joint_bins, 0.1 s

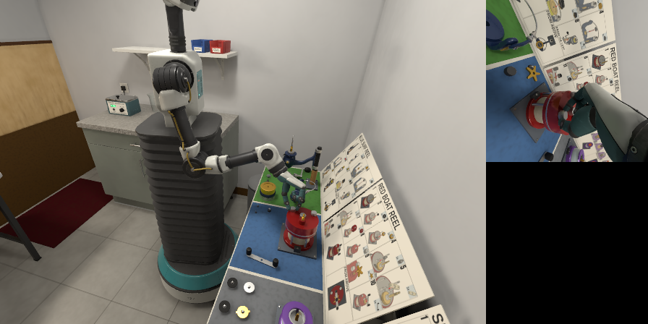R joints 8 5 101 -19 -70 -11, 484 -347 135, 2 -50 -87, 100 3 0, 6, tips 15 31 124, 16 60 125, 6 43 72, -10 41 64, -21 39 58. Torso joints 425. Base. Camera 334 -1015 712, -6 86 -51, 100 8 2

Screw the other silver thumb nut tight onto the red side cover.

132 124 122 116 125 140 0 127 122 131 127 133 131 128 128 127 128 128 127 128 128 128 128 128 128 128
